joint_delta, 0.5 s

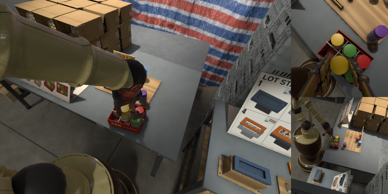R joints 11 -29 38 120 26 47 -88, 391 24 149, 17 30 -94, 86 -51 0, 43. Torso joints 49. Base. Camera 136 -225 632, 57 33 -76, 54 -84 4

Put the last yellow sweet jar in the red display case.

R497502508503504489491491 B500500500
